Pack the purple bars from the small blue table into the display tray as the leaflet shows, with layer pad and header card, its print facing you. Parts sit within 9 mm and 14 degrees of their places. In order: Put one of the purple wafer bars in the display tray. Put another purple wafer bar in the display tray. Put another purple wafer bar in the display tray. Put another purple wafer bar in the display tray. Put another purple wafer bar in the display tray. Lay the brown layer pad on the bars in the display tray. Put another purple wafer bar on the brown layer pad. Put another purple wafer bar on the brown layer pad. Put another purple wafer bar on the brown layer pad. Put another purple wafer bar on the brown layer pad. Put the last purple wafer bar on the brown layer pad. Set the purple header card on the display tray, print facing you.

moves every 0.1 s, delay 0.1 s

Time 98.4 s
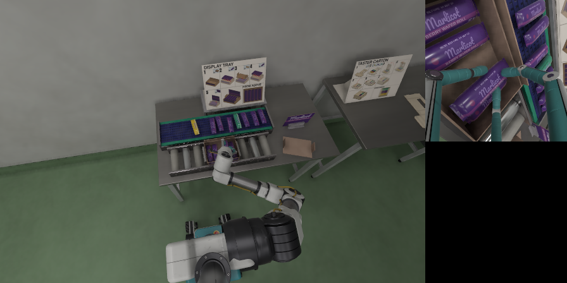C562 R523769385510574566569447550029t500477699i513508697m479513699e594729293 E490562

Rt499511497i501501501m512486495
hold
hold
hold
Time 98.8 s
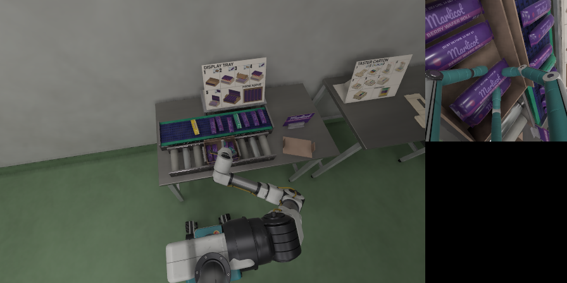C562 R523770385510574566569447550031t500477699i514509698m479513699e594729293 E490562

R499498499t500506498m507492497
R499497499t500501500m501499500
Rt500499500i501500500m499500500
Rt500499500i502501500m499500500
Rt500498500m499500500
Rt500498500i502502500m499501500
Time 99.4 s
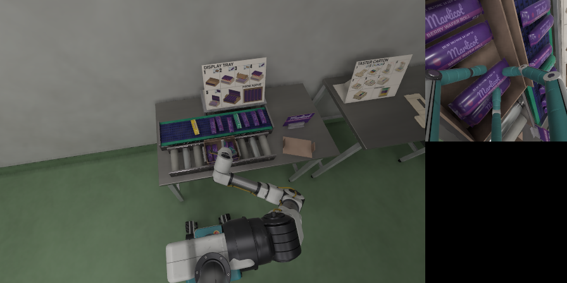C562 R523770385510574566569447550035t500475699i516510698m477514700e594729293 E490562

Ri503502500
Ri506503501m500499500
R499493499t500499500i506503501m499499500
R498484498500500501500t500498500i505502501
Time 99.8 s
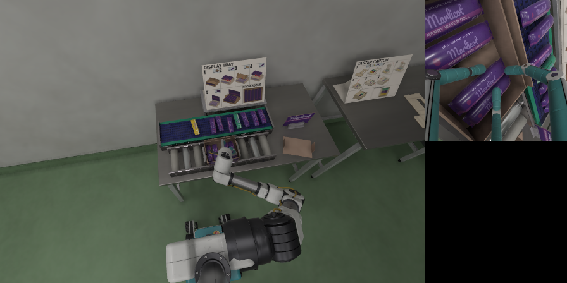C562 R523770385510574566569447550040t500473699i522513699m476514700e594729293 E490562

R496470500500499503500
R493457503500499504500e502492513
R489453515499499506500
R483459530497500508500
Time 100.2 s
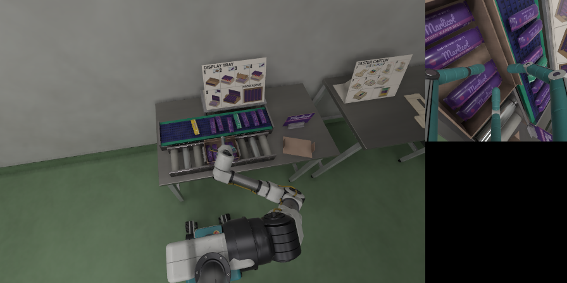C562 R521759386506575566570450550043t500471699i524514699m475514700e593728297 E490562

R478472545495500509500
R476485554495501509500e472491536
R475493558495501509500e470490536
R474497560495502509500e469488535
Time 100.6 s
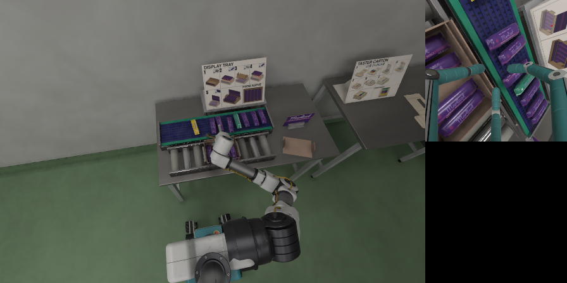C562 R514752402499579562575460552043t500471699i524514699m475514700e584725308 E490562

R475501560495502509500
R475508559496501508500
R478516553497501506500
R481523544
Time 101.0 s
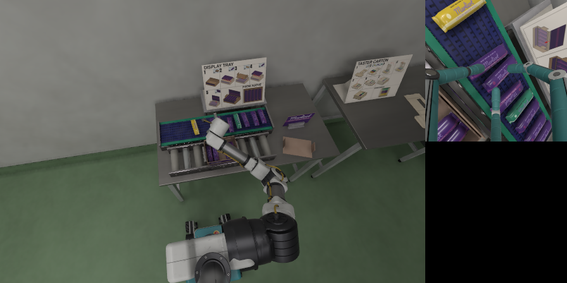C562 R506755421493582557579470553043t500471699i524514699m475514700e572721318 E490562

R486522531500500502500
R492515517
R496506506
hold
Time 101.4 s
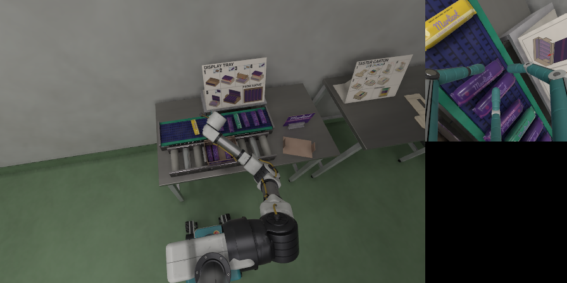C562 R503761429492582557580471553043t500471699i524514699m475514700e567721320 E490562

hold
hold
R500511501e502500500
R501522503500501500500
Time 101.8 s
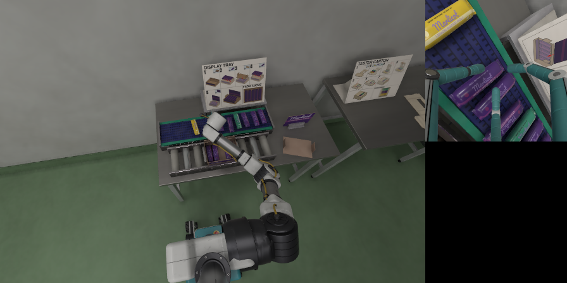C562 R502761429492582557580471553043t500471699i524514699m475514700e567721320 E490562

R501528503
R500524503
R500515501
hold
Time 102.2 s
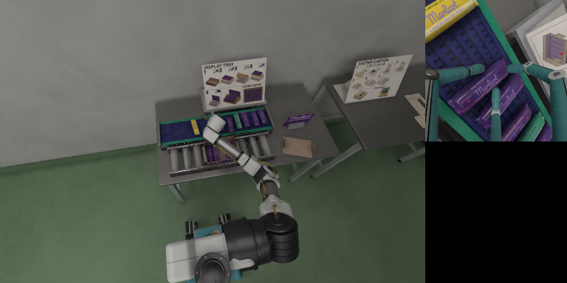C562 R503770430492582557580471552043t500471699i524514699m476514700e566722319 E490562

hold
R499500499
hold
Rm499501500
Rt500504500i496498500m504498500
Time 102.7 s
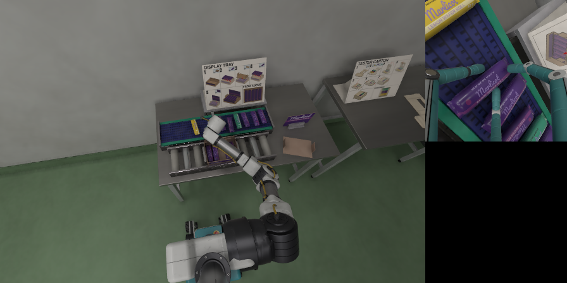C562 R503771431492582557580471552043t500471699i524514699m476514700e566722319 E490562

hold
Rt500504500i496498500m504497500
Rt500501500i500499500m501499500
Rt500505499i495496499m507496498
Rt500509498i490494497m512492496
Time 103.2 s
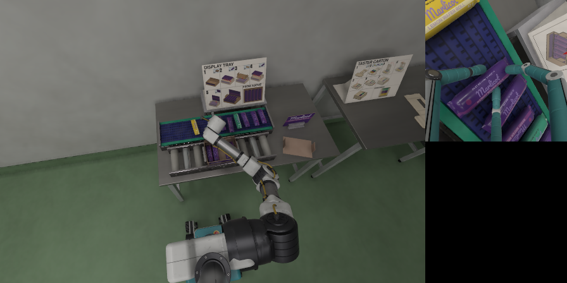C562 R503771431492582557580471552037t500475699i521512699m479513700e566722319 E490562

Rt500511497i486493496m515491495
Ri488494496m514490495
Ri491495497
Rm513489495
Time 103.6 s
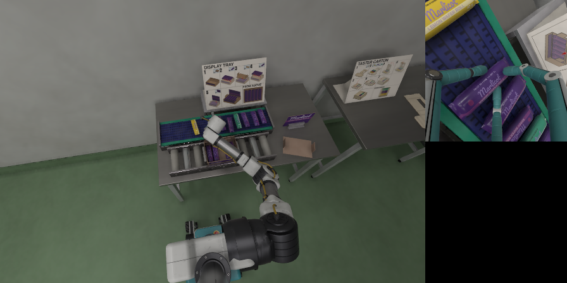C562 R503770431492582557580471552032t500476699i516510698m480513699e566722319 E490562

R499495498m513488495
R499485499
R500470498i493497499m512487495
R500454496501500500500t500510497i498500500e507489509
R503449484503500500500e516493502
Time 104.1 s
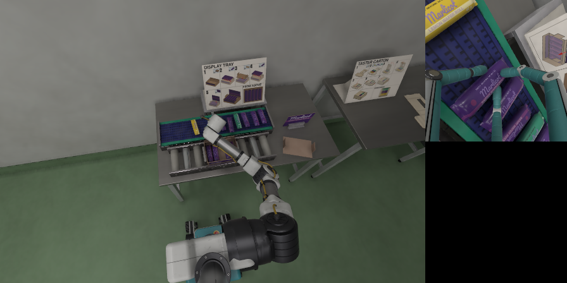C562 R503765430492582557580471552028t500476699i512508697m480513699e567721320 E490562

R508454468507500501500m510486495e528503488
R512468451510500501500e538514471
R516482439513499501500m510485495e545521456
R517492432514499502500e547522447
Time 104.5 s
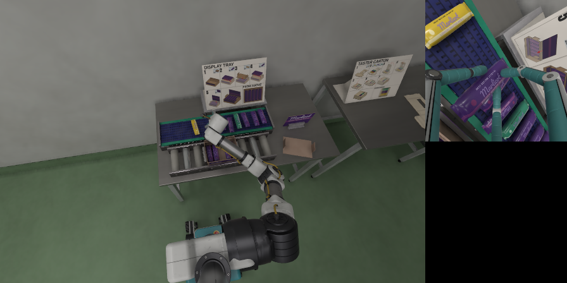C562 R506752421491577563581468550029t500476699i512508697m480513699e577724313 E490562

R517498430514499502500i501500501m510485495e547521440
R517501430514500502500e546517437
R517503430515500502500e544512435
R515511436514500502500e540508435
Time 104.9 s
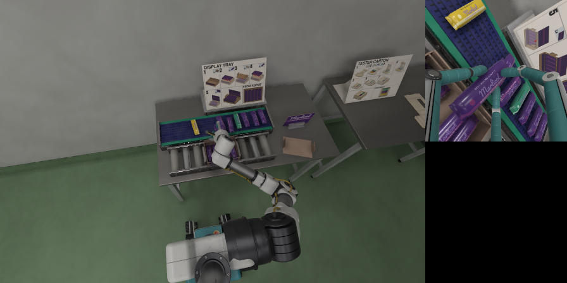C562 R511750400489566575581462545030t500476699i513508698m479512699e592730294 E490562

R513525444512499501500e534505437
R509535460508499501500e524503448
R504539476e513503464
R501535489t499510497i501500500m511486495e506502479
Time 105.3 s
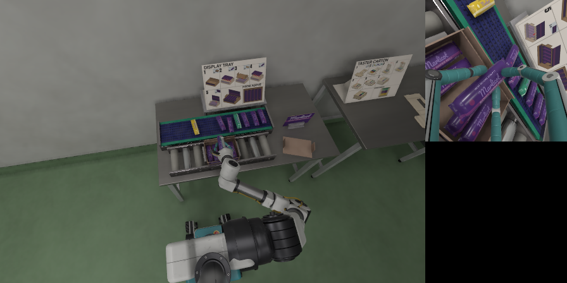C562 R515757384487556582582459541030t500476699i514509698m479512699e600732277 E490562

R499528496501500500500e502502488
R499519498
hold
Rt499507499i503502501m508491497
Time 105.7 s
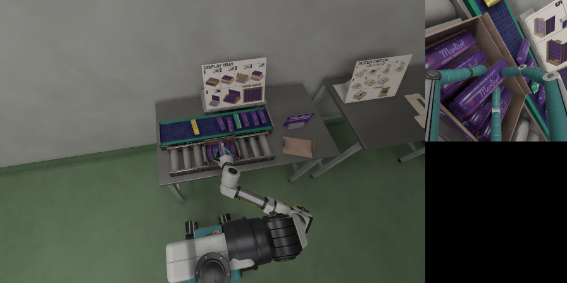C562 R516767382487555583581458540030t500476698i514509698m479512699e600733273 E490562

hold
Rm509490496
Rt500506499i497498499m508493498
Rt500504499i499499499m505496498
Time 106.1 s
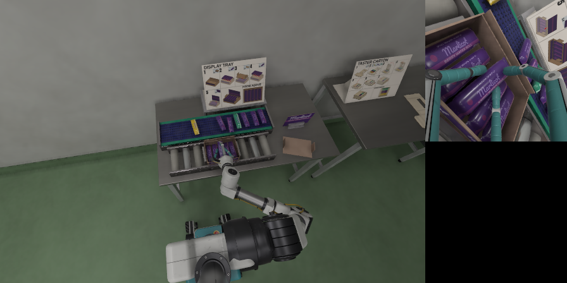C562 R516767382487555583582458540033t500475699i517510699m480512699e600733273 E490562

Rt500501500i499500500m501499500
R499497499t500499500i502501501m499500500
Rt500499500i502502501m498500500
Rt500498500i503502500m498500500
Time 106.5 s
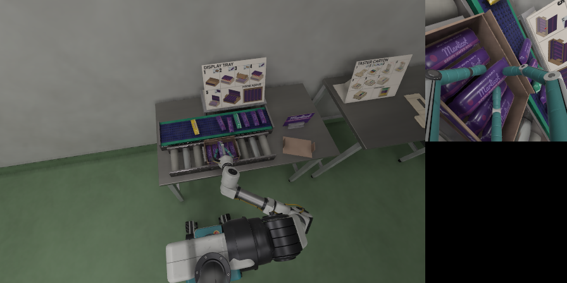C562 R516767382487555583581458540035t500474699i517510699m478513700e600733273 E490562

hold
Ri504502500
Rt500501500i504502501
Rt500501500
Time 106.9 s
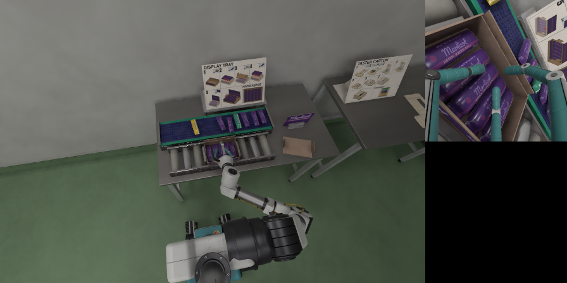C562 R516767382487555583582458540039t500472699i521513699m477513700e600733273 E490562

R500494499t500495500i507503501m495503500
R500484500498500500500t500489500i511506500m490506500
R500470500496499499500t500485500i514508500m486508500
R499456501493499499500t500484500i515508500m485508500e505490525
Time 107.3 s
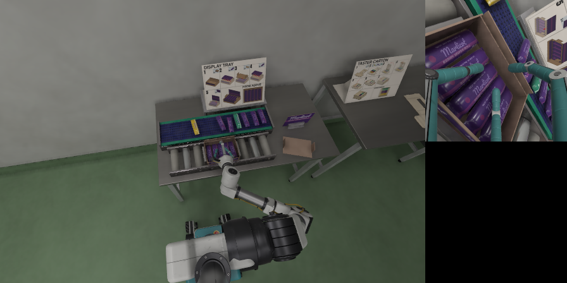C562 R516764382487555582582459541058t500464699i530518700m470518700e600732275 E490562

R498449500492498498500t500483500i515508500m485509500e504488531
R498447500492498498500t500483500i515509500m485509500e501488534
R499457499493498498500t500483500i515509500m485509500e500490527
R499473498t500484500i515509500m485508500e500493517
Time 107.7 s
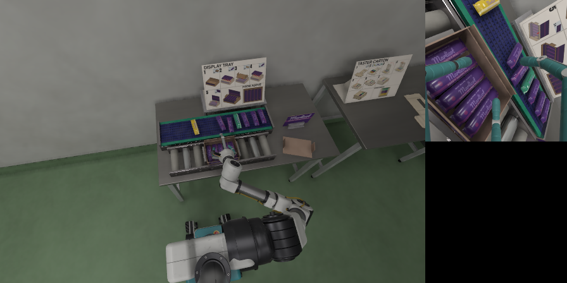C562 R516749382487562577580461545103t500442700i550529700m450529700e600729285 E490562

R499487498t500484500i515508500m485508500
Rt500485500i513508500m487508500
hold
R499499499t500496500
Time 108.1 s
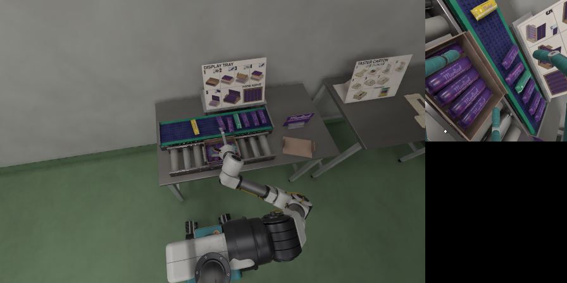C562 R516745382486564575579462547142t500423700i567538700m433538700e600728287 E490562

B500499500
B499495502
B497488507
B495479512
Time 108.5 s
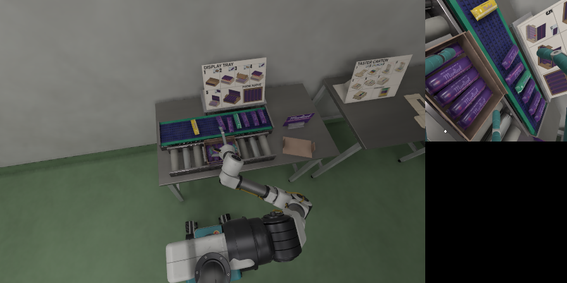C562 R517745382487565575579461547150t500419700i570541700m430541700e602728287 E490562

B494469517
B493460521
B491453525
B489447528
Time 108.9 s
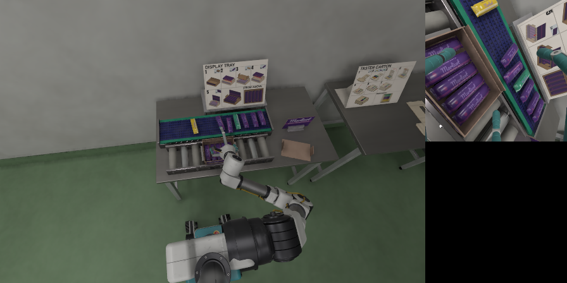C562 R518745383487565575579461547150t500419700i570541700m430541700e607728288 E490562

B489442532
B488438535
B488434537
B487431537
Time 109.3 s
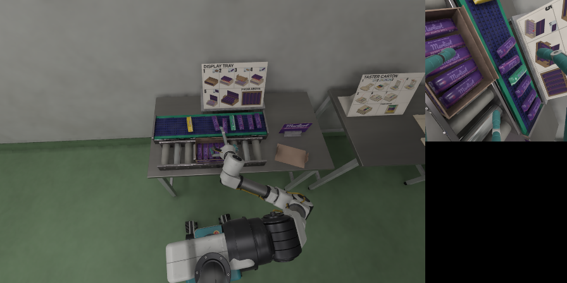C562 R517745382487565575579462547150t500419700i570541700m430541700e605728288 E490562

B487430538
B487430538
B488431538
B488433536
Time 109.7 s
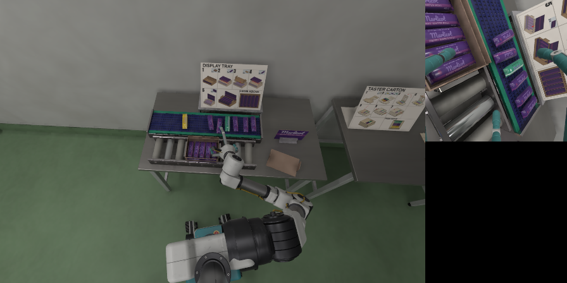C562 R517745383487564575579462547150t500419700i570541700m430541700e604728288 E490562

B488438534
B489443531
B490449528
B491455524
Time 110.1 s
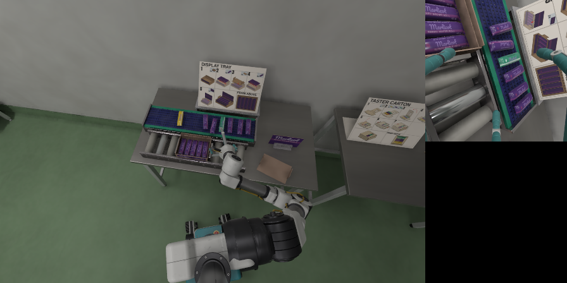C562 R515745382486564575580462547150t500419700i570541700m430541700e600728288 E490562

B493463520
B495471516
B496480511
B497489506
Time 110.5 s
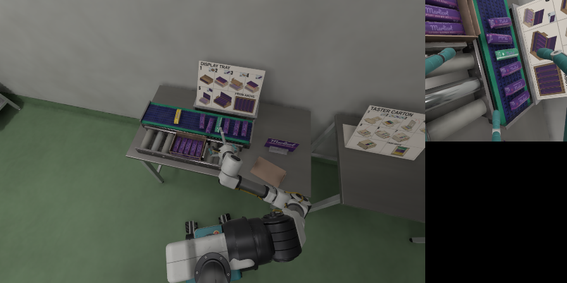C562 R513745382486565575579462547150t500419700i570541700m430541700e597729287 E490562

hold
hold
hold
hold
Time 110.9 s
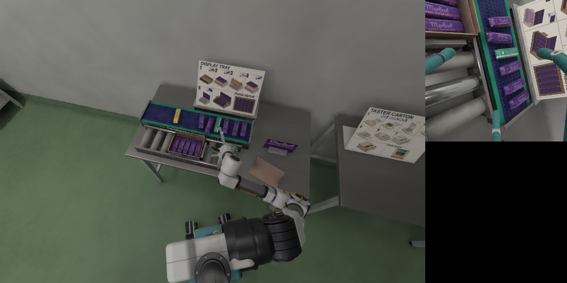C562 R514745382487565575579462547150t500419700i570541700m430541700e597729287 E490562

hold
hold
hold
hold
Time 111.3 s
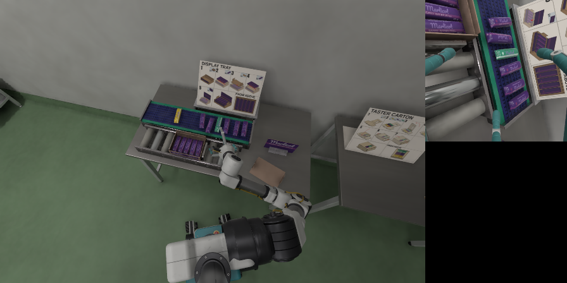C562 R516745382487565575579462547150t500419700i570541700m430541700e600728287 E490562

hold
hold
R509499495501503500500
R520500491501507500500
R535501485501512500500
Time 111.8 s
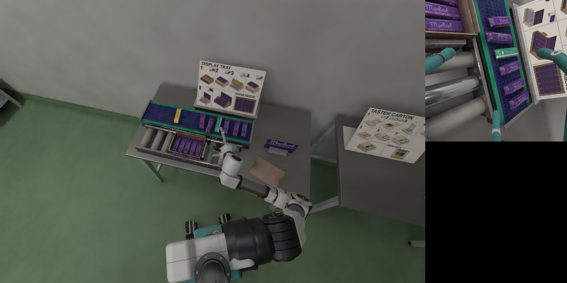C562 R517745382487564576580462546150t500419700i570541700m430541700e601728285 E490562

R546501481502516499500e521495472
R553502478502519499500e524493468
R557503476503520499500e525491466
R559502476503521499500e524490465
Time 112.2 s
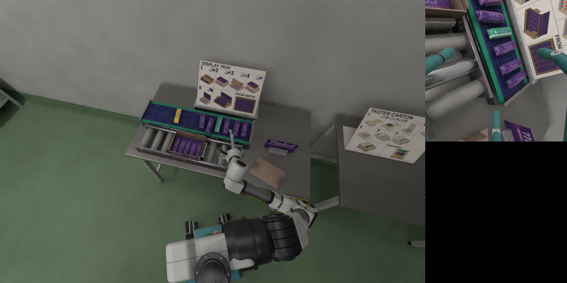C562 R533746376501563578587461531150t500419700i570541700m430541700e607727276 E490562

R560503476503521499500e524488466
R560502476503521499500e523487467
R560503477502521499500e522485468
R560503477502521499500e520485469
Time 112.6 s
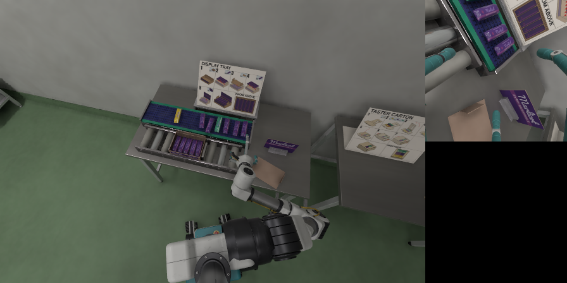C562 R554747369519561577591460509150t500419700i570541700m430541700e614723265 E490562

R560503477502521499500
R559506477503520499500e509492459
R557510478503519498500e499500451
R552523480502516498500e493503447
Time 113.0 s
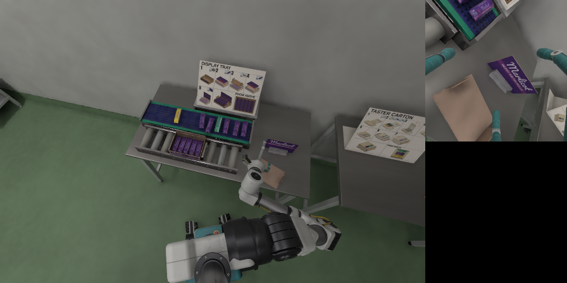C562 R572748363534559573591460490150t500419700i570541700m430541700e618720257 E490562

R545535482501512498500e497498454
R534541487501507499500e497497461
R523540490e492501465
R513528494e490504474
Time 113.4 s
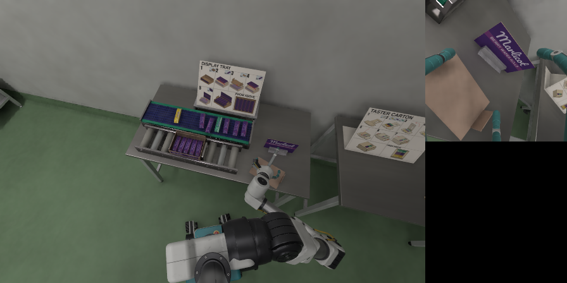C562 R589760357545558568588459476150t500419700i570541700m430541700e616720239 E490562

hold
hold
hold
hold
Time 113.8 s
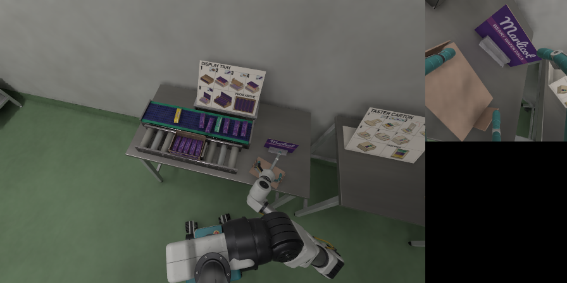C562 R592765355546557568588459475150t500419700i570541700m430541700e614721236 E490562

hold
hold
hold
R498499501
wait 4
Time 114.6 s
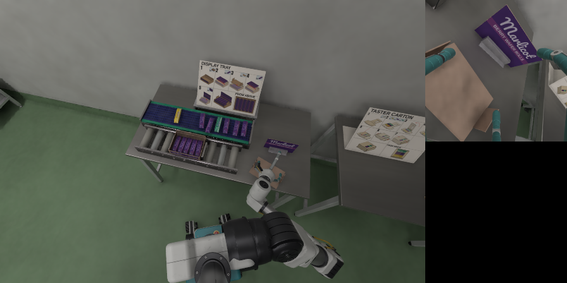C562 R592765356546557568588459475150t500419700i570541700m430541700e613722236 E490562

R502511501
R504522503500501500500
R505528504
R504525504
R502517502e493504496
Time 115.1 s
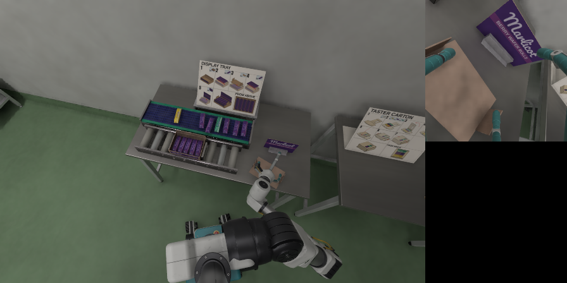C562 R593772357546557568588459474150t500419700i570541700m430541700e611723235 E490562

hold
hold
hold
hold
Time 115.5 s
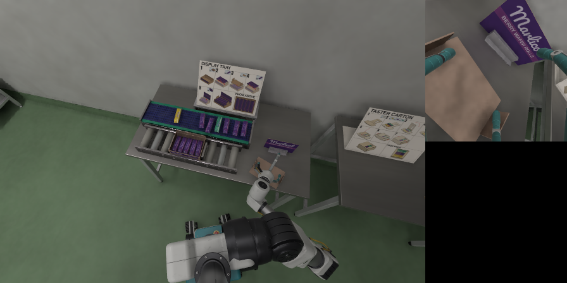C562 R594775357546557568588459474150t500419700i570541700m430541700e610724234 E490562

Rt500501501m499500501
Rt500498501m496502500
Rt500497500m496502499
Rt500495499m495503499
Rt500495499
Rm497501500
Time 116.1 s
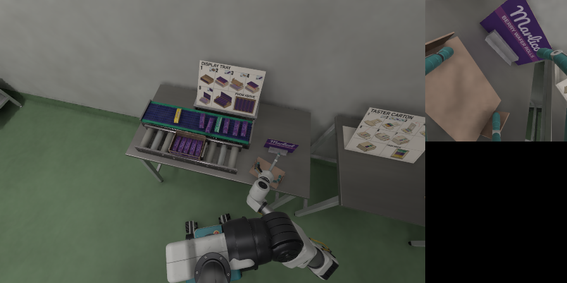C562 R594775357546557568588459474158t500413700i570541700m424544699e610724234 E490562

Rt500497500m497501500
Rt500497500m497502499
Rt500497500m497502499
Rt500497500m497502500
Rt500496499m498501500
Rt500496499m498501500
Rt500496499m497502499
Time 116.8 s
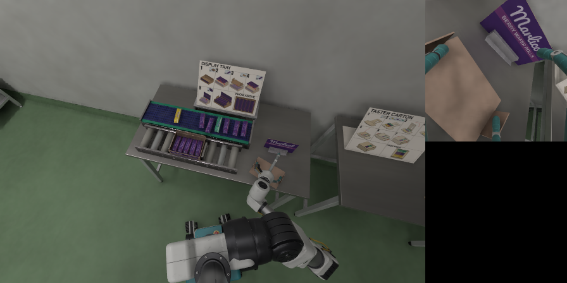C562 R594775357546557568588459475167t500406699i570541700m418547699e610724234 E490562

hold
Rt500496500m496502499
Rt500496499m497502499
Rt500495499m497502499
Rt500496498m497502499
Rt500493498
Rt500492496m496503498
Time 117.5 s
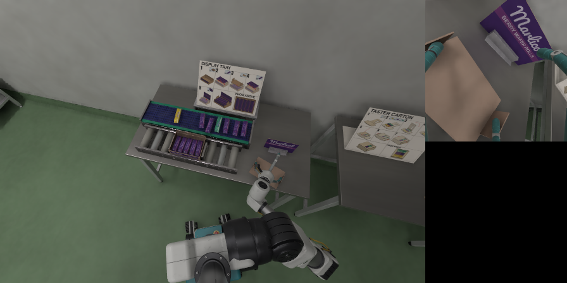C562 R594775357546557568588459474175t500399698i570541700m413550698e610724234 E490562

Rt500491496m494505497
Rt500490496m493507496
Rt500492496m492509495
Rm493510495
hold
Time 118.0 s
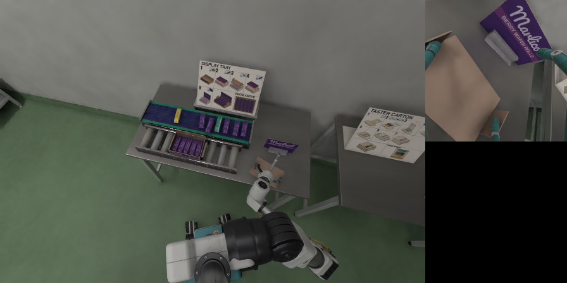C562 R594775357546557567588459475175t500397697i570541700m415548699e610724235 E490562

hold
hold
R499489500
R499477500
R498460500e510493504
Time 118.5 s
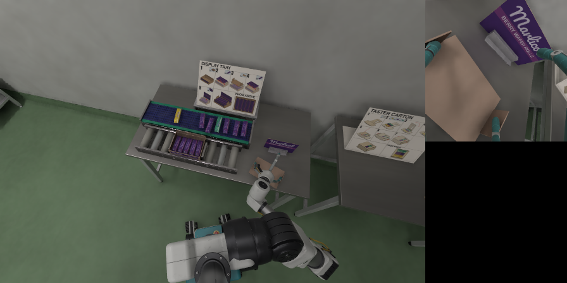C562 R594773357546557568588459475175t500397696i570541700m415548699e610724234 E490562

R495448501e511493509
R486441504500499500500e507498517
R474441507501498500500e497508525
R458452511501497500500e484520533
